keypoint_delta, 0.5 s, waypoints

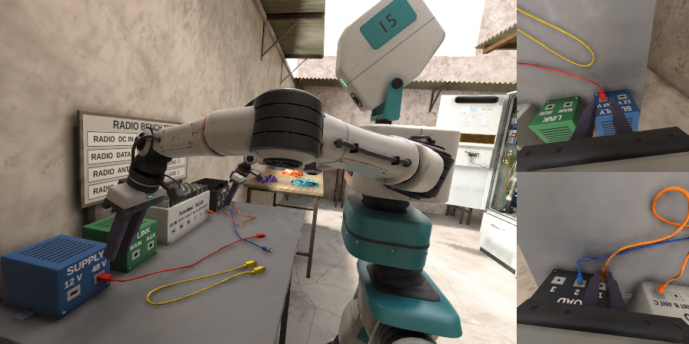R -130 346 1242, -39 92 10, -25 0 -97, 14. L -292 275 539, -37 92 10, -25 1 -97, 31. Base. Camera 397, 1 14 99, 100 -8 0

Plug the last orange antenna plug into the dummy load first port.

R488500503498500486504500512 B500500500
